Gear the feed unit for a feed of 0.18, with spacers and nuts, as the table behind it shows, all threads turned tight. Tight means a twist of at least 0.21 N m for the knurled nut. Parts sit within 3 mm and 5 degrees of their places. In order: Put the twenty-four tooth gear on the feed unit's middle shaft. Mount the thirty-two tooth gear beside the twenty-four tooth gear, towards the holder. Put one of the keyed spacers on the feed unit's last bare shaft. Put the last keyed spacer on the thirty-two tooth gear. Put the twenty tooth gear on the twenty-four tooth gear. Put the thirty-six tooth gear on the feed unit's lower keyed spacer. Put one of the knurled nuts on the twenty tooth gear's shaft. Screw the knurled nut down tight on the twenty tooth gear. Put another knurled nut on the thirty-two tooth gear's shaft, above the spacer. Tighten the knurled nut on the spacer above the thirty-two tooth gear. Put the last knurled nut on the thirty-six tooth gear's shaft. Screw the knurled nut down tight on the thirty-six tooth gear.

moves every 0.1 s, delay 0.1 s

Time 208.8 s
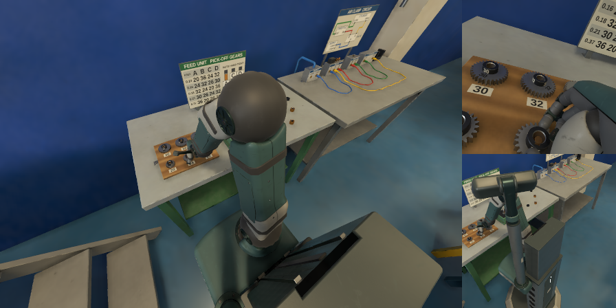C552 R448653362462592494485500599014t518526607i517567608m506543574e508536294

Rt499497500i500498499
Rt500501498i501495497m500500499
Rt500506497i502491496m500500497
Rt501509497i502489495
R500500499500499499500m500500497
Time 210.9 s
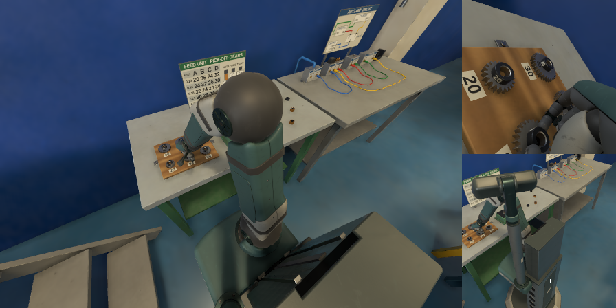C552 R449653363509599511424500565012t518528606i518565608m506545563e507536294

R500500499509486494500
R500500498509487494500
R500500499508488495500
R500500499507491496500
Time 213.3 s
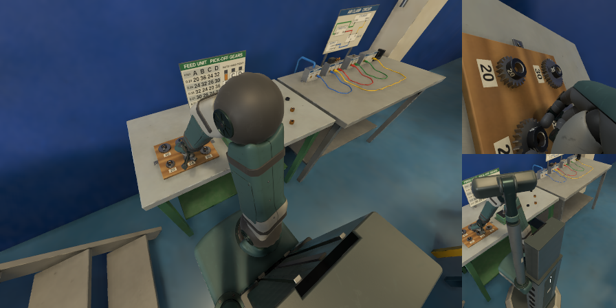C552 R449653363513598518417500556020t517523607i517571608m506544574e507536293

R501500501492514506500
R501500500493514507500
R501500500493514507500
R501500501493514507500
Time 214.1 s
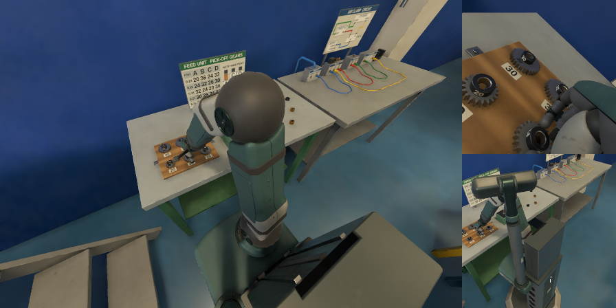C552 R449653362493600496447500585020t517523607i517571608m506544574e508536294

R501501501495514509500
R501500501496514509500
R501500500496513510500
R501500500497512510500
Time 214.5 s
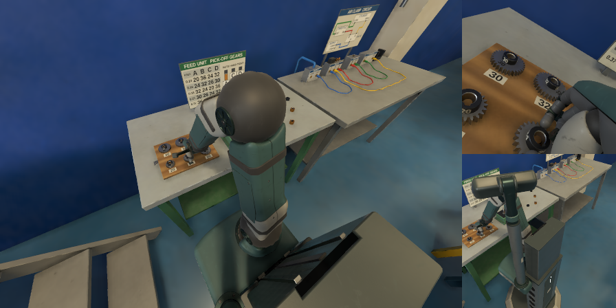C552 R449653362478597492466500594020t517523607i517571608m506544574e508536294

R501500500498511509500
R501501500498509507500
R501500500499505504500
hold
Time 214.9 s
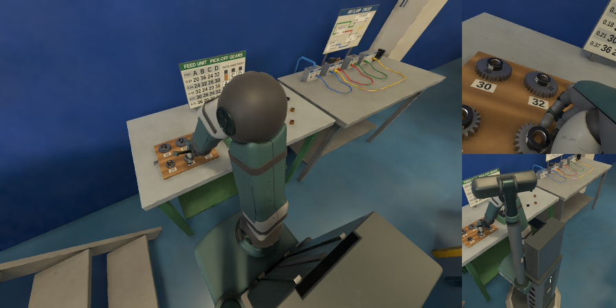C552 R449653362466594493480501598020t517523607i517571608m506544574e508536294

hold
R500500500500500500500t501505500i501495500
hold
Ri500495500
Rt500502500i499500500
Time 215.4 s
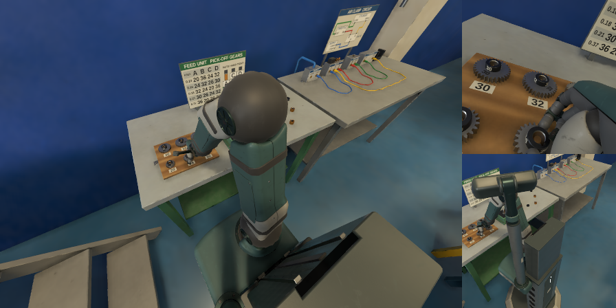C552 R449653362465593493481500598015t517526607i517568608m506544574e508536294

hold
Rt499499499i500497499
Rt500503498i501492497m500500497
Rt501507497i502489496
Rt501508497i502490495m500500497
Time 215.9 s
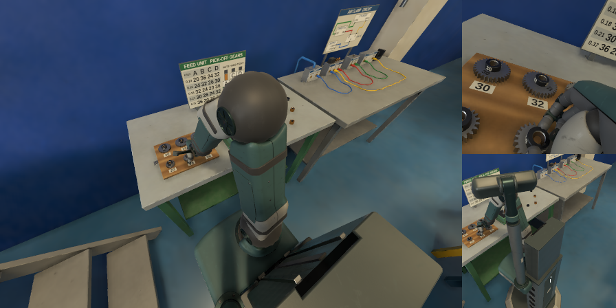C552 R449653362465593493481500598012t517528606i517566607m506544573e508536294

Rt501509497i502488495m500500497
Rm500500497
Rm500500497
Rm500500497
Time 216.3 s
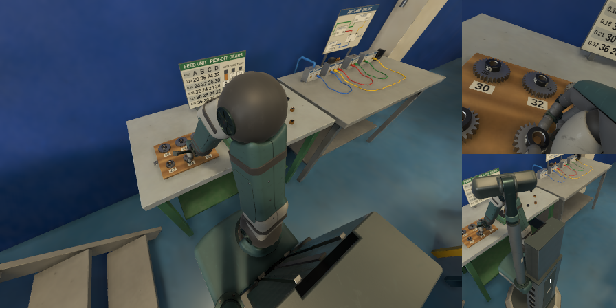C552 R449653362465593493481500598011t518528606i517566608m506544569e508536294

Rm500500497
R500497500
R500492500m500500497
R501483500
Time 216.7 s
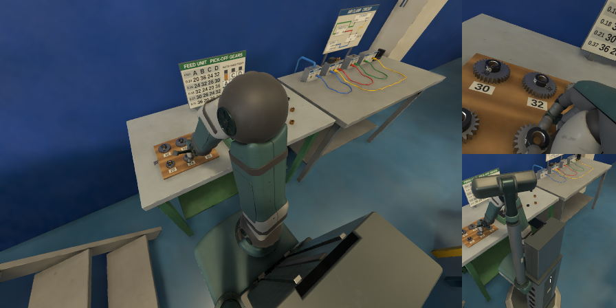C552 R449652362465593493481501598011t518528606i517565608m506544566e509536293

R502475501
R507466509500502500500m500501499
R514461518500505500500
R523465526500508499500
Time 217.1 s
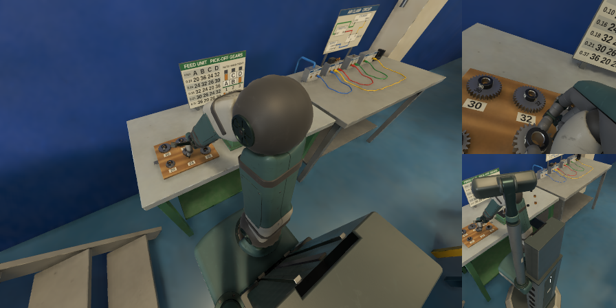C552 R451640365465594494483500599012t518528607i517565608m506544563e514534287

R530472531500509499500
R535479534500510499500
R539482535500511499500
R542484534500511499500
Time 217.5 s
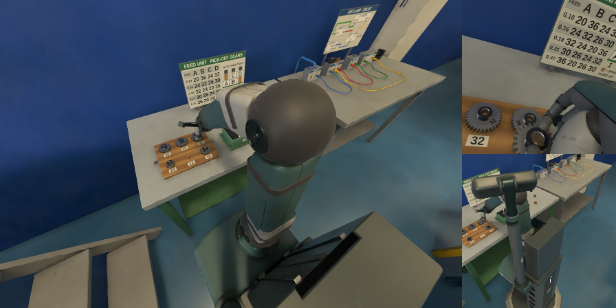C552 R463629378466594498497501600012t518528607i517565608m506545563e518533283

R544486532500511499500
R546488530501511499500
R548490528501511499500
R550492526500511499500
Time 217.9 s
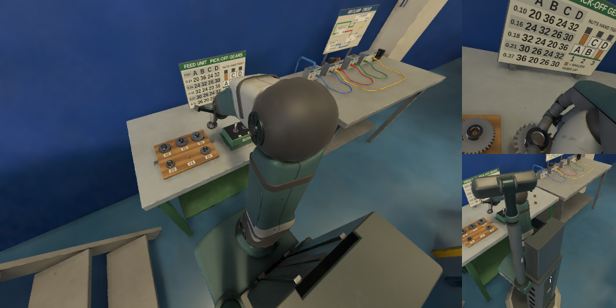C552 R481623391467594504514500599012t518528607i517565608m506545563e519534284

R552494524500511499500
R553497522500511499500
R553499520500511499500
R551502516500510499500
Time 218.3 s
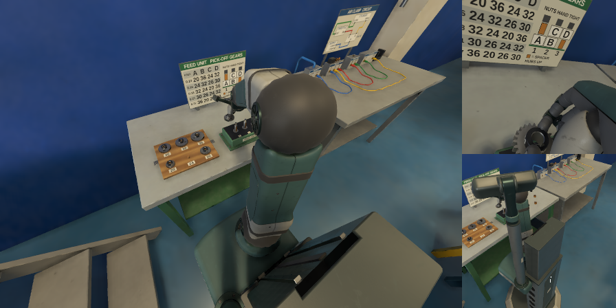C552 R502621400469595509530501595012t518528607i517565608m506545563e520534287

R547504512500509499500
R535508508500507499500
R523510505500504499500
R512508502
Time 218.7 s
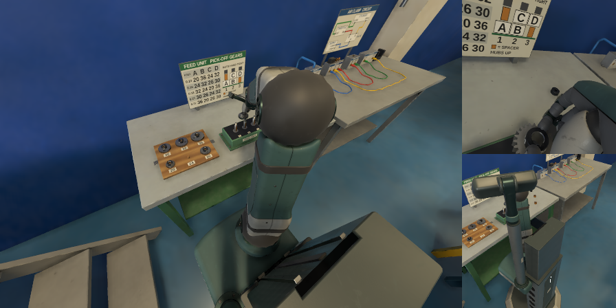C552 R518623405471595512541501591012t518528607i517565608m506545563e522535291

hold
hold
hold
hold
R500502500
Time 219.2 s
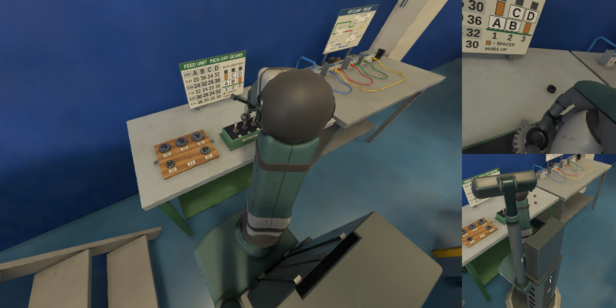C552 R520625405472595512541500591012t518528607i517565608m506545563e522535293

R500504499500499499500
R500505499
R500505499
R500505500
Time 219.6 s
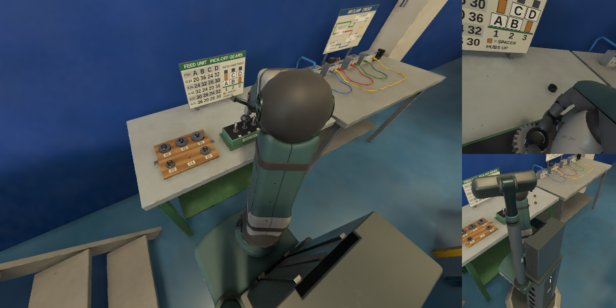C552 R520627405473595512541500591012t518528607i517565608m506545563e522535293

R500505500t499509496
R501505500
R501505500
R501505500
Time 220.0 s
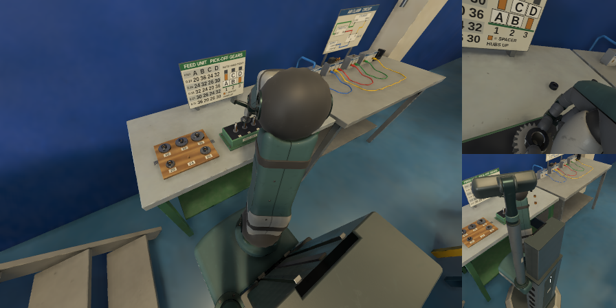C552 R520629405473595512541500591012t517528607i517565608m506545563e523535295

R500505499
R500505499
R500505500
R500505500
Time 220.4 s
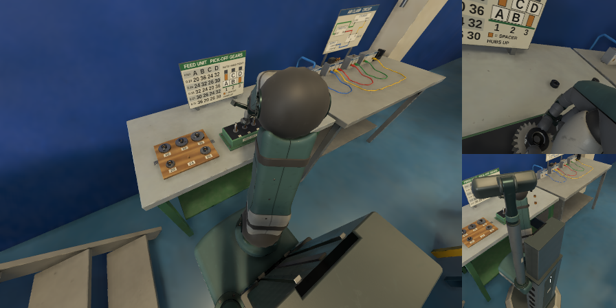C552 R520631405473595512541500591012t517528607i517565608m506545563e523535296

R500505500
R501505500
R501505500
R500505500
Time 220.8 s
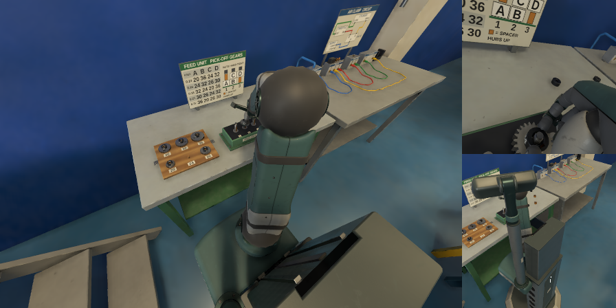C552 R520634405473595512541500591012t517528607i517565608m506545563e523536297

R500505500
R500505500
R500504500
R501505500
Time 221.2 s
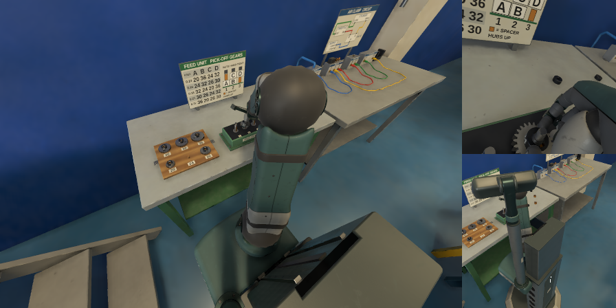C552 R520636405473595512541500591012t517528607i517565608m506545563e523536299

R501505500
R500505500
R500505500
R500505500
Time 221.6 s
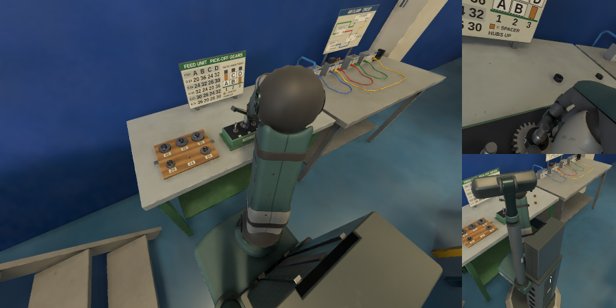C552 R520638405473595512541500591012t517528607i517565608m506545563e523537300

R500505500
R500505500
R501504500
hold
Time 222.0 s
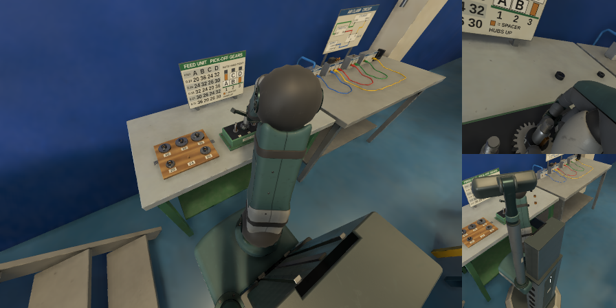C552 R520640405473595512541500591012t517528606i517565608m506545563e523537301

hold
R500500500
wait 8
Rt500505498i501494498
R500501500t500501500i500499500
Rt500498500i500502500
Rt499495500i499504500
R500500500t499494500i499506500m500499502
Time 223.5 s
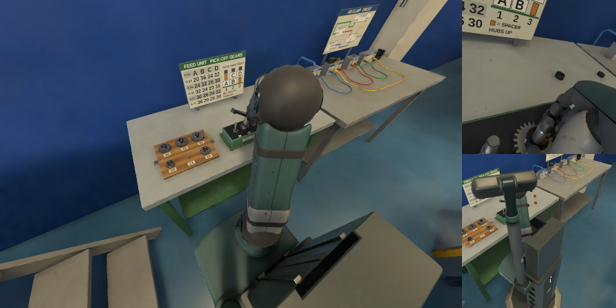C552 R520640405473595512541500591013t517528607i517566608m506545563e523537301

R500498500t499495500i499505499m500499506
R500489500t500498500m500498507
R500479500m500499507
R495468500500498499500m500500505
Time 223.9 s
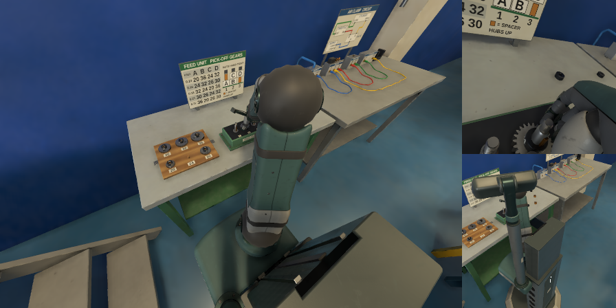C552 R520639405473595512541500591021t516521606i517572608m506543568e523537300

R487461501499495498500t500501500i500499500
R471467502499490497500m500501502
R456480502499485496500
R447492501499483495500
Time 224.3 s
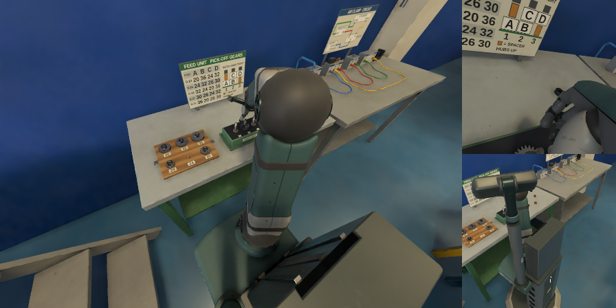C552 R514624405474596509533500594020t516522606i517572607m506543573e521535294

R444500499499482496500
R443506496499482496500
R443511493499482495500
R443514490500482495500
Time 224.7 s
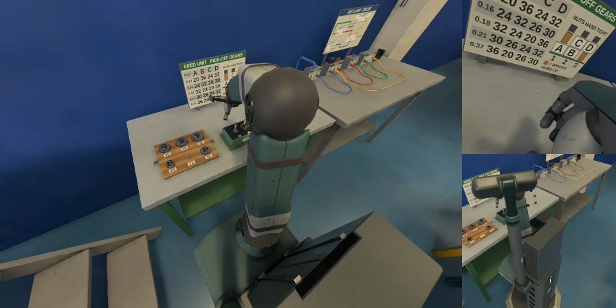C552 R492623405480598502508500600020t516522606i517571607m506544574e518536296

R444517488500482496500
R445519486501482496500
R446521484501482496500
R447522482501482496500
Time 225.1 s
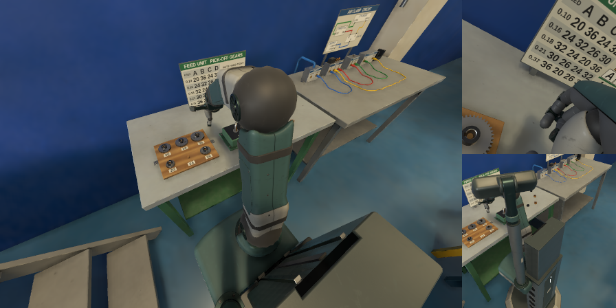C552 R470630400488599498481500598020t516522606i517571607m506544574e513537301

R448521480502482496500
R452520478502483496500
R456518478502485497500
R465514482502488498500
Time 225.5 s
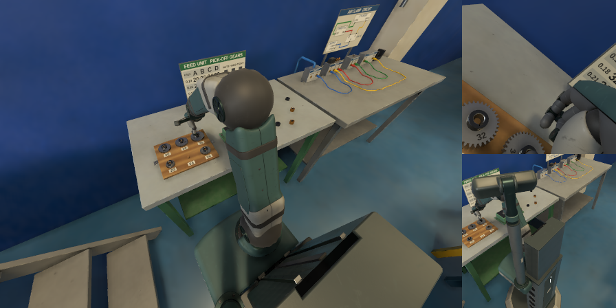C552 R450639393496600498456500590020t516522606i517571607m506544574e505540305

R475511486501491498500
R486505491
R495502496
hold
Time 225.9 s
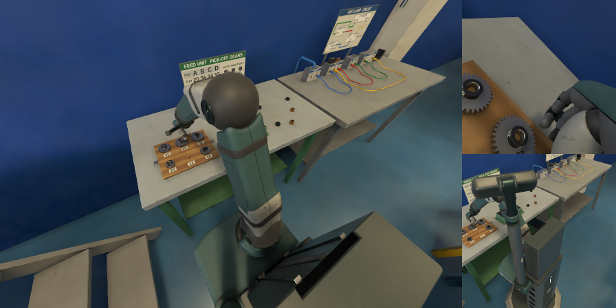C552 R439643387499600499444500583020t516522606i517571607m506544574e501541306

R499500500500500500500
R498501500
R495508502500499500500
R491515504
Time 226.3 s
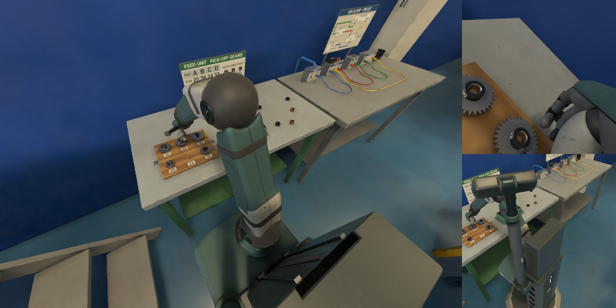C552 R438644387499600499444500583020t516522606i517571607m506544574e500542306

R492518504
R496516502
R499513500
R499510500
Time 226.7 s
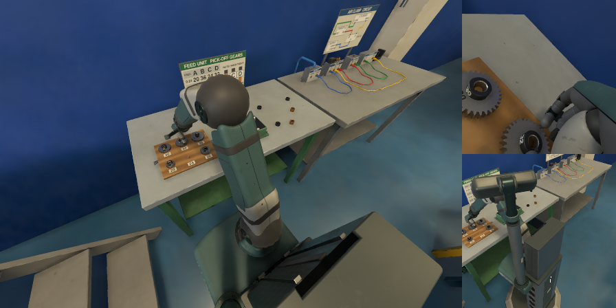C552 R436650388499600499444500583020t516522606i517571607m506544574e497544310

R500506499
hold
hold
Rt501504500i501495500
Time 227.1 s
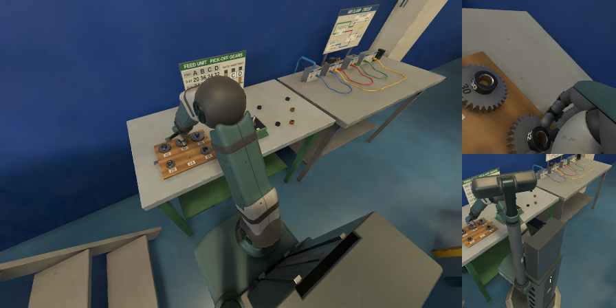C552 R435653388498600499443500583020t516522606i517571607m506544574e496545311

hold
Rt501504500i501495500
Ri499500500
Rt500502500i499501500
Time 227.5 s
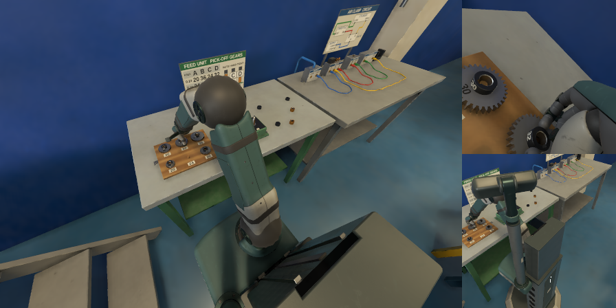C552 R435653388498600499443500583014t517526607i518567608m506544574e496545311

R500500500t500501500
Rt500503498i501494498m500500499
Rt500509496i502488495m500500497
Rt501513494i503485493
R500499500499504502500m500500497
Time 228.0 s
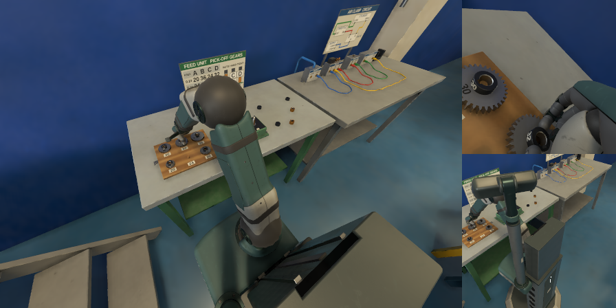C552 R435653388498600499443500583012t517528606i517566607m506544573e496545311

R500499500497508505500t501513495i502486494m500500497
R501499501496512507500t501509497i501490497m500500497
R501500501495514509500t501506498i501493498m500500497
R501500500495515510500i501493497m500500497
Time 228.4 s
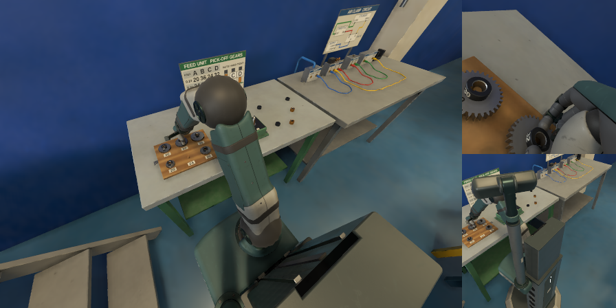C552 R435653388492600496452500588012t517528607i517565608m506544569e496545311

R501500499496514510500m500500497
R501500499497514511500m500500497
R501500500497514511500
R501501500497512510500m500501498
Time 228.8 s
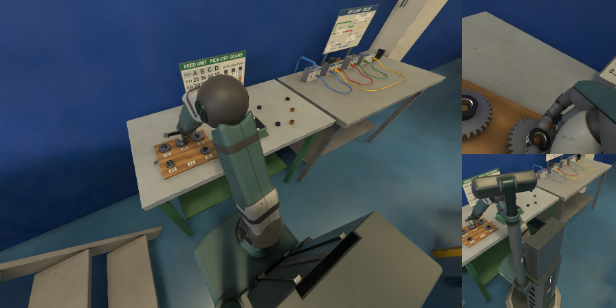C552 R435653388475597493472500596012t517528607i517565608m506544565e497545311

R501501500498509508500
R501500500499505505500
Rt501508496i502491496
R500500500t500506497i501493497
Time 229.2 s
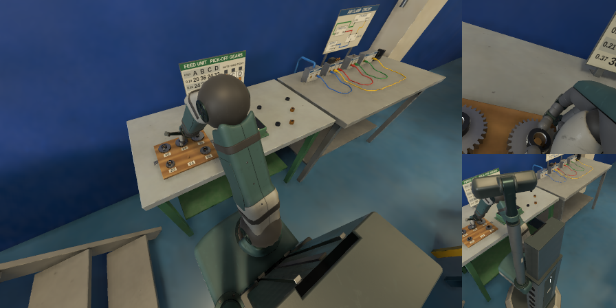C552 R435653388463593495486500599012t518528607i517565608m506545563e498544311

hold
hold
R500496500
R500491500
R500483500t500507497i501492496
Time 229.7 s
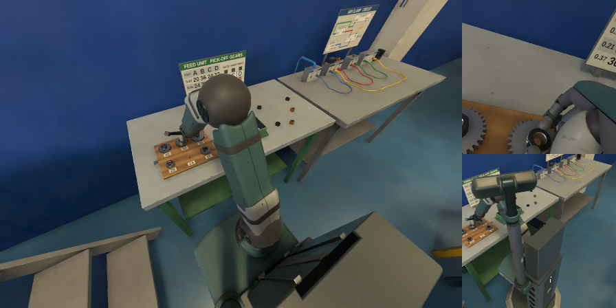C552 R435652388463593495486500599012t518528607i517565608m506545563e498544310

R503475501500501500500t501509496i502491495
R512466505500502500500t501510496i502489495
R522462509500505500500t501512495i503488494
R534465512500507500500t501514494i503486493
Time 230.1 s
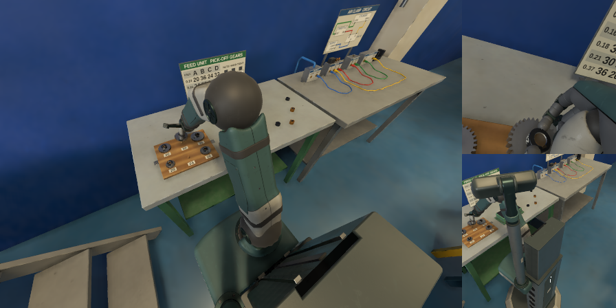C552 R438641389463593496488500599012t518528607i518565608m506545563e502541305

R542473514500509500500t501515493i503485492
R548479515500510500500
R551483514500511500500t501517492i501484491
R552485512500511500500
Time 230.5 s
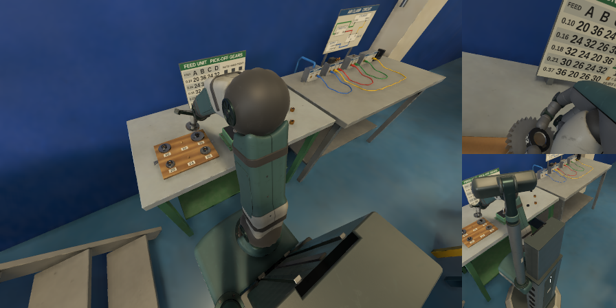C552 R456629395462593501502500600012t517528607i520565608m506545563e510537298

R553486510500511499500
R554487508500511499500
R555488506500511499500
R556490503500512499500
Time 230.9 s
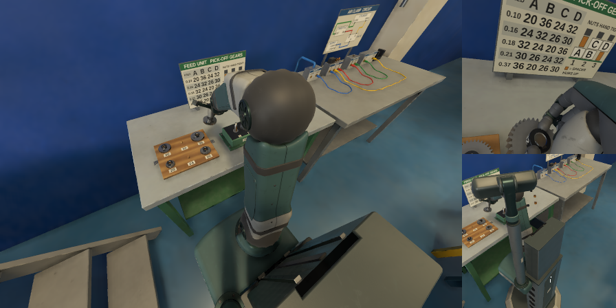C552 R478624399463593507518500598012t517528607i517565608m506545563e517535292

R555493501500512500500
R553498498500511500500
R548503497500510499500
R535509497500507499500
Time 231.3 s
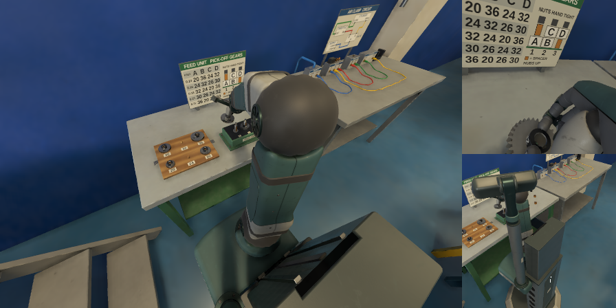C552 R499622399464592513534500594012t517528607i517565608m506545563e520534286

R520512498500504499500
R510509499
hold
hold
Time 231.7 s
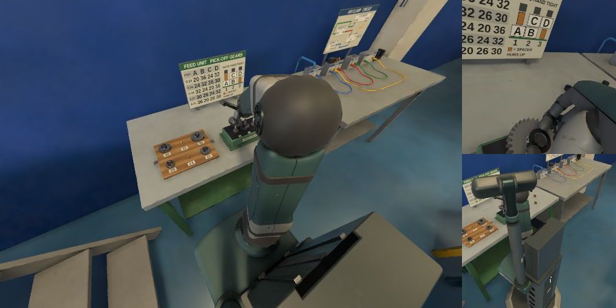C552 R507625398465593515539500592012t517528607i517565608m506545563e521534286

hold
hold
R501502501
R502504502
R502505501499500500500
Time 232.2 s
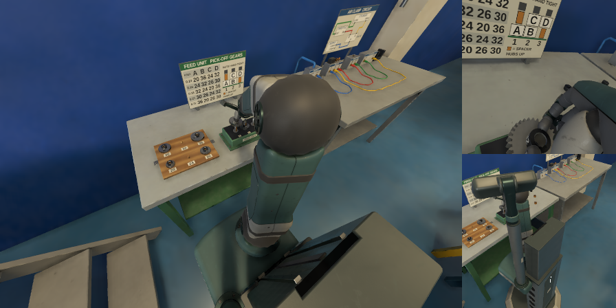C552 R507626398466593515539500592012t517528607i517565608m506545563e521534287

R500504500
R499504500
R500505500
R500505500
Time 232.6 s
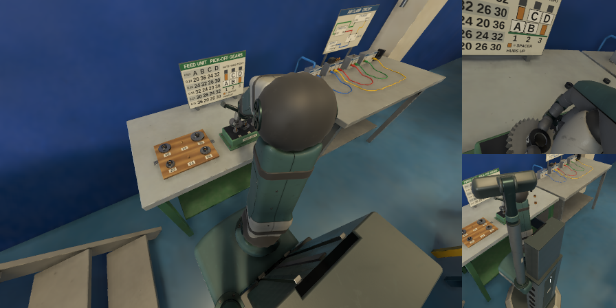C552 R507629399466593514539500592012t517528607i517565608m506545563e521534288

R500505500
R499505500
R500505500
R500504500
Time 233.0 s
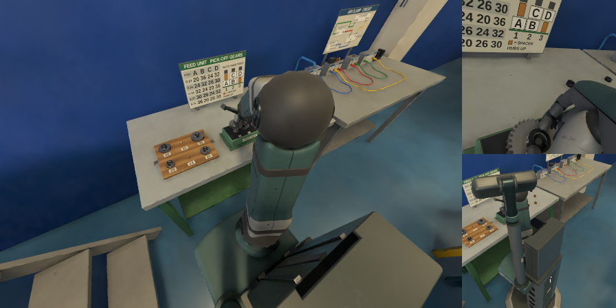C552 R507631399466593514539500592012t517528607i517565608m506545563e521534290

R500505500
R500505500
R500505500
R500505500
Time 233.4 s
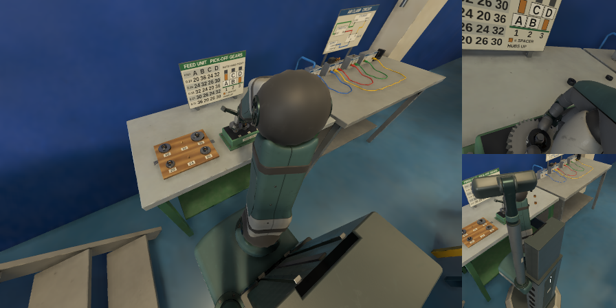C552 R507633399466593514539500592012t517528607i517565608m506545563e521535292

R500505500
R500505500
R500505500
R500505500
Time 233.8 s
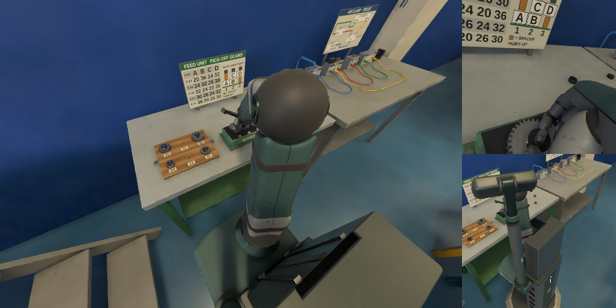C552 R507635399466593514539500592012t517528607i517565608m506545563e521535293

R500505500
R500505500
R500505500
R500505500
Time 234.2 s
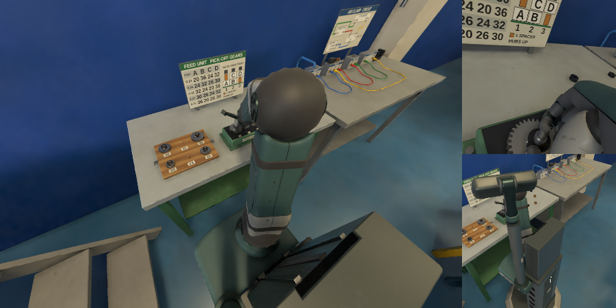C552 R507638399466593514539500592012t518528607i517565608m506545563e521535294

R500505500
R500505500
R500505500
R500504500
